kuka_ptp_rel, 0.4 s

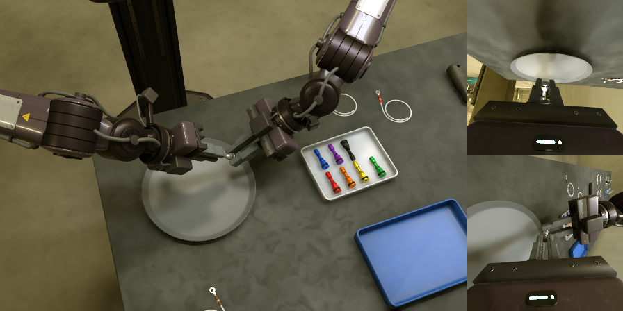R joints 57 40 -68 104 -56 4 153, 446 34 99, -1 74 -68, 18 67 72, 9. L joints 84 58 -111 107 -28 23 52, 446 75 69, 0 -76 -65, 100 0 0, 15. Torso joints 724. Base. Camera 837 -70 824, -45 17 -88, 32 95 1

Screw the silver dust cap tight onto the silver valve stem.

R: PTP_REL {A1 0.07, A2 -0.08, A3 -0.02, A4 -0.05, A5 -0.18, A6 -0.09, A7 0.50}
R: GRIP(23.9)
L: GRIP(0.0)
